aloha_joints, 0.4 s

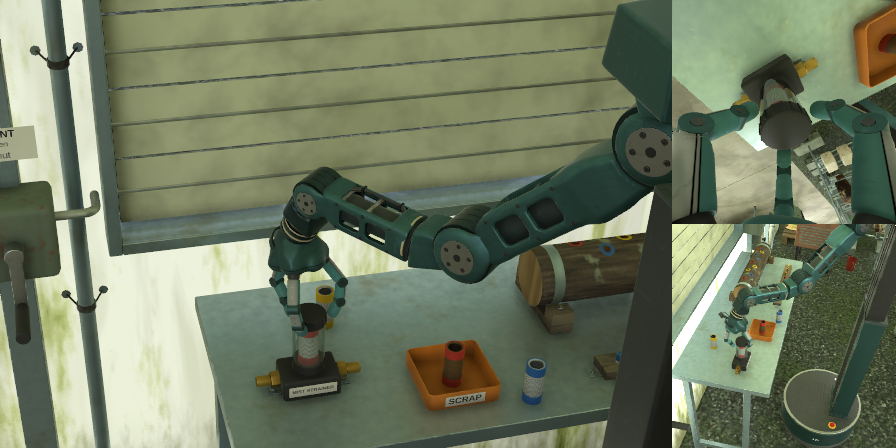R joints -41 38 57 -4 -67 -172, 475 342 150, -17 -11 -98, -81 -54 21, 64, tips 0 -40 152, 35 20 152, -35 20 152. Torso joints 837. Base. Camera -963 666 1254, 82 -21 -53, -23 -97 2
[-0.718, 0.662, 0.991, -0.067, -1.166, -2.999, 0.44, 0.000, -0.040, 0.152, 0.035, 0.020, 0.152, -0.035, 0.020, 0.152, 0.837, 0.000, 0.000, 0.000]

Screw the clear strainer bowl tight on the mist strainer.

[-0.718, 0.659, 0.996, -0.071, -1.169, -2.991, 0.35, 0.000, -0.035, 0.152, 0.029, 0.017, 0.152, -0.029, 0.017, 0.152, 0.837, 0.000, 0.000, 0.000]
